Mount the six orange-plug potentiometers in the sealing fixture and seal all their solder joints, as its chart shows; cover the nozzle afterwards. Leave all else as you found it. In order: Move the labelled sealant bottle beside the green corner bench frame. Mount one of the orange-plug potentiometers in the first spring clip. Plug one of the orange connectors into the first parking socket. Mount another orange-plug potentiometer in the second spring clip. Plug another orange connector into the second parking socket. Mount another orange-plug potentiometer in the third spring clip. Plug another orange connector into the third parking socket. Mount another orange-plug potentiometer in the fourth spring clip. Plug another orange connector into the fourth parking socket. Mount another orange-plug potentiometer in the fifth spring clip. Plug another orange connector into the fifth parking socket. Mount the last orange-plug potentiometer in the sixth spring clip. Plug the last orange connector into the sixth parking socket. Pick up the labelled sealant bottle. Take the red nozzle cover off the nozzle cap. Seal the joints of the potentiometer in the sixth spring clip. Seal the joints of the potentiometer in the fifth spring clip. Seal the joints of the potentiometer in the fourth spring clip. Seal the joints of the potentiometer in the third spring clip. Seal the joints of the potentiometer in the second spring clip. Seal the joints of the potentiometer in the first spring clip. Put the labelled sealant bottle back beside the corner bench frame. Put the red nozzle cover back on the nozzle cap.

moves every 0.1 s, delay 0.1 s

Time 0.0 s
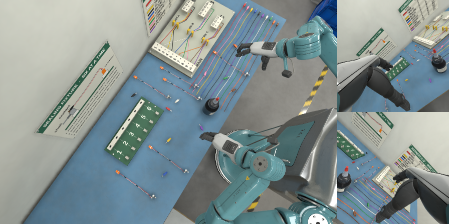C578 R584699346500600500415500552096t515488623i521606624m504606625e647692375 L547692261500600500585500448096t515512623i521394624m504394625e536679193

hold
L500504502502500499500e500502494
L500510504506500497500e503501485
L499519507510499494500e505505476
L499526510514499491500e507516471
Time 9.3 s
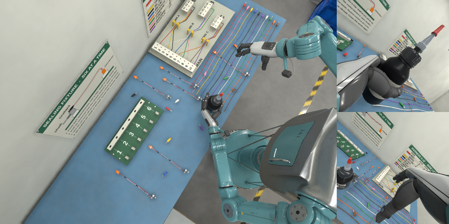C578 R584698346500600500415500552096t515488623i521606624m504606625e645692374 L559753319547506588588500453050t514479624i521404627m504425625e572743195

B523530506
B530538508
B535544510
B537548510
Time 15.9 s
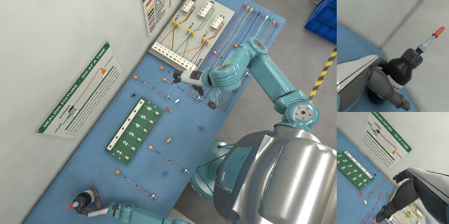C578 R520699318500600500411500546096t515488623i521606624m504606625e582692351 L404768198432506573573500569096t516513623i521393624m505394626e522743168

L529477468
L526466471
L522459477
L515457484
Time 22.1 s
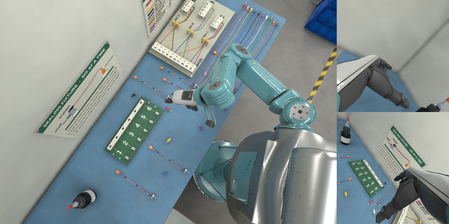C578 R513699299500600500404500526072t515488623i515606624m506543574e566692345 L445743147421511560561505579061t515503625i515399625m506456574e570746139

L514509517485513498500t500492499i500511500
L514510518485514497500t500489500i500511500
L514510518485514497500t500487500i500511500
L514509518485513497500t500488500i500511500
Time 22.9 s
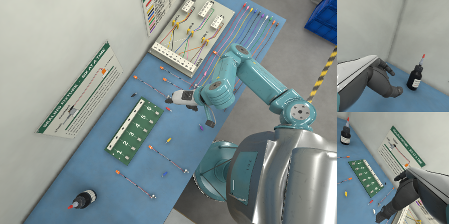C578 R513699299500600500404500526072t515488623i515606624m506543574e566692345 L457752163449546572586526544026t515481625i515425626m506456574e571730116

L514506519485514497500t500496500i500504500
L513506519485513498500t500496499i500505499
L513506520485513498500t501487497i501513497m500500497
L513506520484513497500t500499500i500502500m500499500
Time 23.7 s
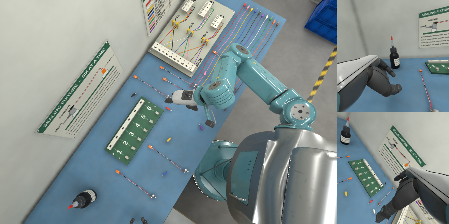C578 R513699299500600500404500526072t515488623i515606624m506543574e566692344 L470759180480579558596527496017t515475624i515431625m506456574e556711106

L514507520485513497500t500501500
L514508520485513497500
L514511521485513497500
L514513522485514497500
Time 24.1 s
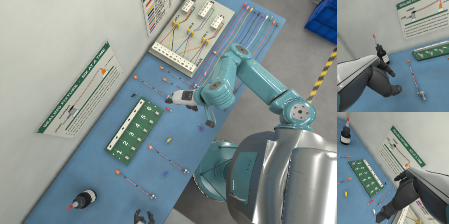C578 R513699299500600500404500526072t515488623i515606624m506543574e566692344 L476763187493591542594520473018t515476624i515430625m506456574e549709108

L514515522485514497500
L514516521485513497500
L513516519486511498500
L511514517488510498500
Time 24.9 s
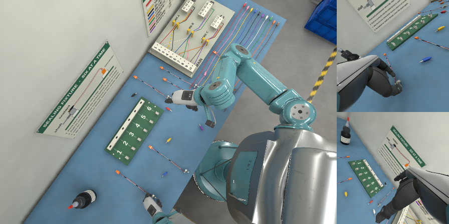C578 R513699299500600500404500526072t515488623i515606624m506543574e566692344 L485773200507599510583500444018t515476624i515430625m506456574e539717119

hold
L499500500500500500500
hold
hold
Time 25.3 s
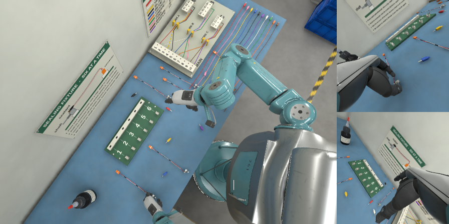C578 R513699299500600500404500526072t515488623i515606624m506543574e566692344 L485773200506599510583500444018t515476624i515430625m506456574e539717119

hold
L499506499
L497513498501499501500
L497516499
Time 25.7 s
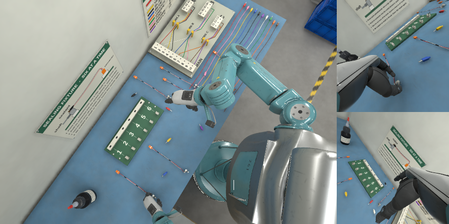C578 R513699299500600500404500526072t515488623i515606624m506543574e566692345 L485775200506599510583500444018t515476624i515430625m506456574e540718119

L498514499
L500510500
L500507500
hold
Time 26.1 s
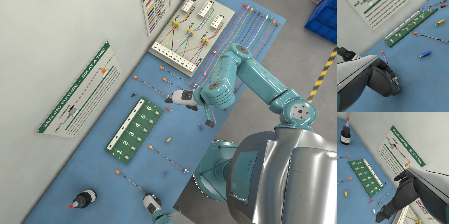C578 R513699299500600500404500526072t515488623i515606624m506543574e566692344 L484780199506599511583501445018t515476624i515430625m506456574e541720120

hold
Lt500497500i500502500
Lt500495500i500504500
Li500505500
Lt500495500i500505500
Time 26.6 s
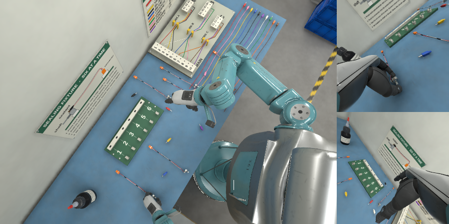C578 R513699299500600500404500526072t515488623i515606624m506543574e566692344 L484780199506599511583501445016t515475625i515433625m506456574e541720120

Lt500494500i500505500
Lt500494500i500505500
Lt500492499i500505500
Lt500491499i500505500
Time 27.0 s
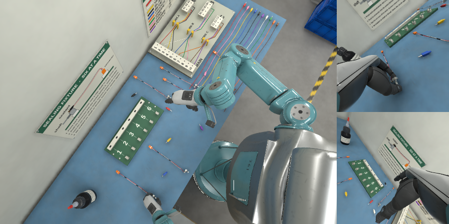C578 R513699299500600500404500526072t515488623i515606624m506543574e566692344 L484780199506599511583501445013t515475625i515438626m506456574e541720120

Lt500495499i500502500
Lt501491498i501506498m500500499
Lt501486496i502510496m500500497
L501497502t501484496i502512496
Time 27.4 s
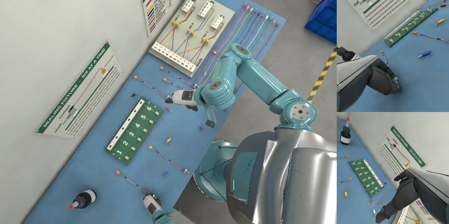C578 R513699299500600500404500526072t515488623i515606624m506543574e566692344 L484780199506599511583501445011t515473625i516440626m506456573e541720120

L502491505500498501500i502511496m500500497
L506484512500493501500i502512496m500500497
L511481521500488500500m500500497e498510512
L514485528500484500500m500500497
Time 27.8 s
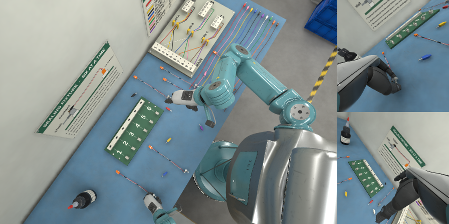C578 R513699299500600500404500526072t515488623i515606624m506543574e566692344 L486776203504599511587502450009t515472625i516440626m506456569e540722123

L514490533500481500500
L513495536500480500500t502485496m500500497
L510498537500480500500
L507501538500480500500m500500497
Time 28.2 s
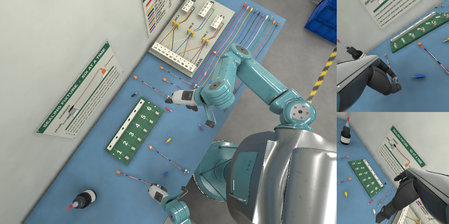C578 R513699299500600500404500526072t515488623i515606624m506543574e566692345 L490772215502599512596502472009t515472625i516440626m506456567e540731134

L505504538500480500500
L503507538499480500500m500499498e500516556
L501509537499481500500e500511553
L500514528500486501500
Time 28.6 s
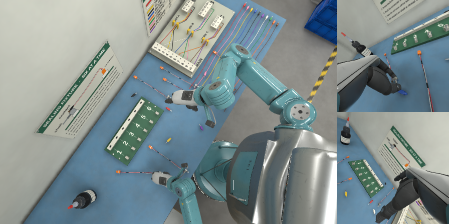C578 R513699299500600500404500526072t515488623i515606624m506543574e566692344 L492774231499599512600501501009t515472625i516440626m506455564e540741156

L500518518500491501500
L500515507
L500509502500499500500
hold
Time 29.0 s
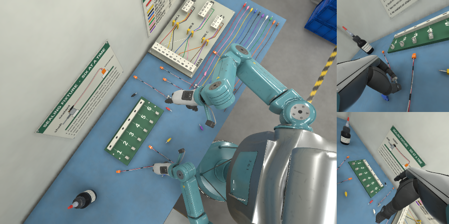C578 R513698299500600500404500526072t515488623i515606624m506543574e566692344 L492780239496599511599502516010t515472625i516440626m506455563e542743168

hold
Rt500503501i500498501 L500501500t502489497i501509497
Rt500508501i500492501 Lt500496499i500503499
Rt500511501i500488501 L500500500t500501500i500499500
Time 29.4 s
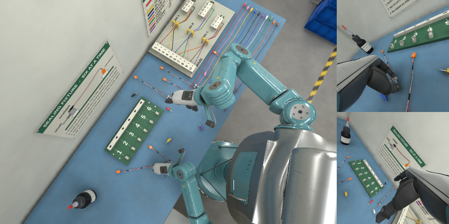C578 R513699299500600500404500526069t515489624i516604624m506543574e566692345 L492780239496599511599502516010t515471625i516439626m506455563e542743168

Rt500512500i500489500 Lt500502500
Rt500511500i500493499 Lt500502500i500499500
R500501499t500512500i500492499 Lt500502500i500498500
R498507494501499500500t500514500i500488500e500498501 L500495500t500505500i500493500m500500502
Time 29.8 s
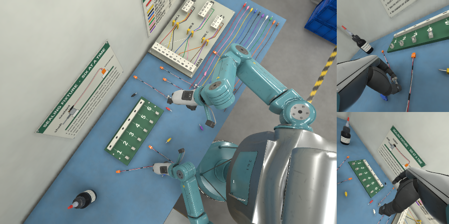C578 R513699299500600500404500526047t515504624i516590625m506543574e566692344 L492780239496599511599502516013t514474625i516437626m506455563e542743168

R496514488501497500500t500513500i500488500e500496501 L500488500t501507500i500492500m500499504
R493523481502496500500t500511500i500488500e499496501 L498475499500501500500t501503500m500501505
R491530476502495500500t500509500i500493500e496497498 L496465498501503500500i499497500m500500506
R490533473502495500500t500506499i500491499m500500499e492500494 L490462495502509499500t500498500m500501505
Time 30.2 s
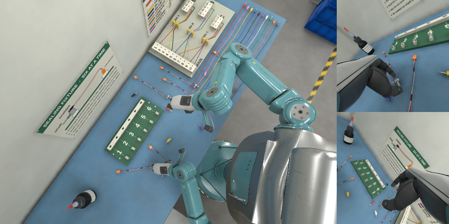C578 R512704294500600502403500523026t515518624i516576625m506543574e566691345 L492775239496599512599502516022t515479625i516430626m506455567e540742169

R490534473502494500500t500498500i500499500m500501500e489508489 L485465491502515498500m500501504
R490534473502494500500t500501500i500498500m500500501e488515486 L481468489503518498500m500501504
R490534472502494500500t501512498i501488498m500500499e487518484 L481472489503518498500m500500502
R490534472502495501500t500501500i499499500m500500501e488518483 L481477489503518498500m500500501
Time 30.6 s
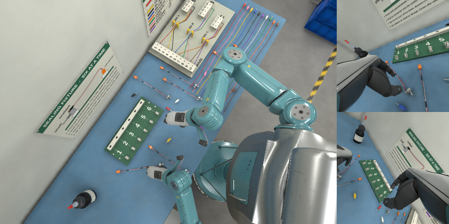C578 R507720282500600506401499514019t515523624i516570625m506544574e560695338 L486759235502599516600499494020t515477625i515429626m506456573e532735160

R490534473502495501500t500506499i500494499m500500499 L481481490503518497500
R490533473502494501500t499495501i499506501m500500501 L480484490504518497500
R491534473503494500500 L480488490504518498500
R491534473503494500500 L481491489504518498500
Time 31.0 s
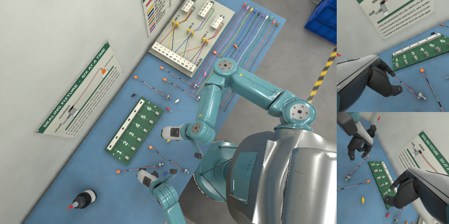C578 R504732271499600509400498507012t515528624i516565625m506544574e556701332 L479752232509598518596497471020t515477625i515429626m506456574e528730154

R490534473502494500500 L481491489504518498500
R490534473502494501500 L481492489503518498500
R490534473502495501500 L480492490503518498500
R491534473502495500500 L481492490504518498500
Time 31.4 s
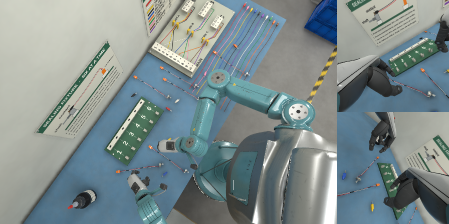C578 R499747260498599513400498499018t515524624i515570625m506544575e552708323 L471748227516597520585496447020t515477625i515429626m506456574e524724149

R490533473502494500500 L481491489504518498500
R490533473502494501500 L481490489503518498500
R491533474502494501500 L481489490503518498500
R492531476502495501500 L483489492503516499500
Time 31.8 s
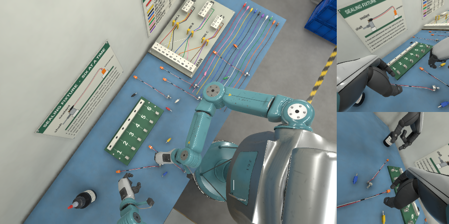C578 R495761249497599516400498491018t515524624i515570625m506544575e550714312 L463744223525595519568497427020t515477625i515429626m506456574e519718149

R493526479502496500500 L485490493503514499500
R495518485501497500500 L490493495502510499500
R496511491 L494495497501507500500
R498505496500499501500
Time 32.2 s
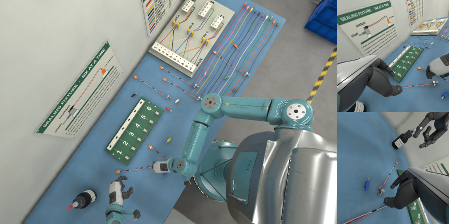C578 R493772240496598519401499485018t515524624i515570625m506544575e549718302 L458740220530594518552500414020t515477625i515429626m506456574e513712154

R500502499
hold
hold
hold
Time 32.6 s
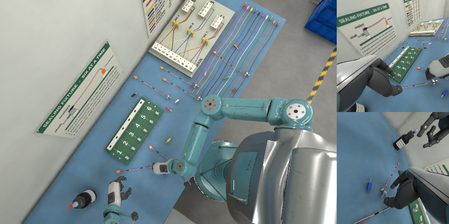C578 R492773239495598519401498484018t515524624i515570625m506544575e549719301 L457739219530594517549500413020t515477625i515429626m506456574e513711155

hold
hold
R500501499505501500500
R500503498511502501500
R500505496516502501500
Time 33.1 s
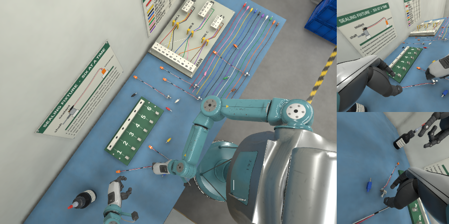C578 R492774239495597526401499485018t515524624i515570625m506544575e548718298 L457739219530594517549500413020t515477625i515429626m506456574e513711155

R500507496518503501500
R501507495519504501500e500505463
R501508496518503502500e505509463
R501510497513502501500e507509472
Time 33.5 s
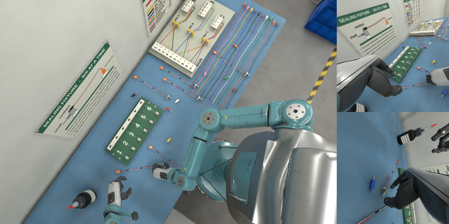C578 R492776238495588547401500489018t515524624i515570625m506544575e548719287 L457739219530594517549500413020t515477625i515429626m506456574e513711155

R501511499508501501500e507508482
R500510499
R500506499
R500503500500500500500
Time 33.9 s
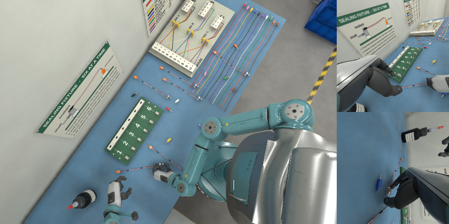C578 R492780238494583556400500490018t515524624i515570625m506544575e550722278 L457739219530594517549500413020t515477625i515429626m506456574e513711155

hold
hold
hold
Rt500506500i500495500
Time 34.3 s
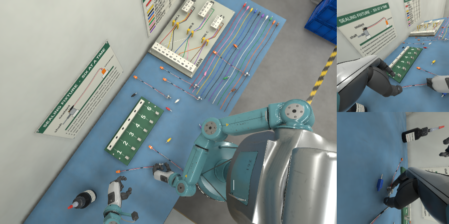C578 R492780238495583556400500490018t515524624i515570625m506544575e551722278 L457739219530594517549500413020t515477625i515429626m506456574e513711155

hold
Ri500495500
Rt500504500i500495500
Rt500504500i500495500
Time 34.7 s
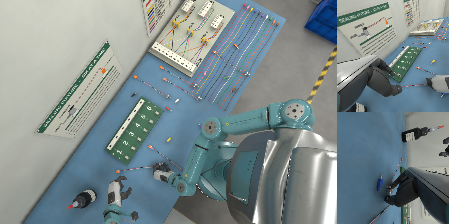C578 R492780238495583556400500490010t515529624i515565626m506544575e551722278 L457739219530594517549500413020t515477625i515429626m506456574e513711155

Rt500501499i500497499
Rt501507498i501493498m500500498
Rt501512496i502488496m500500497
Rt501514496i502487496m500500497
